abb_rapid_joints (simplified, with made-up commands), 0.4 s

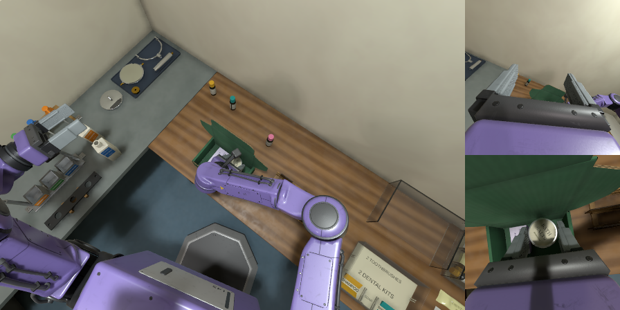R joints 91 2 66 94 26 97 89, 491 42 116, 55 -17 -82, -29 -96 0, 56. L joints 164 -6 -71 140 142 -127 108, 369 411 465, 92 -39 -7, -33 -86 38, 94. Torso joints 815. Base. Camera 275 -57 958, 28 13 -95, 36 -93 -3
T_ROB_R: MoveAbsJ [90.9,2.0,66.1,94.5,26.4,97.3,89.4], v10, fine, tool0;
T_ROB_R: g_MoveTo 56.4;
T_ROB_L: MoveAbsJ [163.6,-6.0,-70.5,140.2,142.1,-127.3,108.0], v10, fine, tool0;
T_ROB_L: g_MoveTo 94.0;
Set_torso [815.2];
Set_base [0.0,0.0,0.0];

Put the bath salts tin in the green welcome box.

T_ROB_R: MoveAbsJ [88.9,1.7,65.0,92.8,25.2,95.6,90.2], v20, fine, tool0;
T_ROB_R: g_MoveTo 53.8;
T_ROB_L: MoveAbsJ [163.6,-6.1,-70.5,140.2,142.1,-127.2,108.0], v10, fine, tool0;
Set_base [-0.1,0.0,0.0];
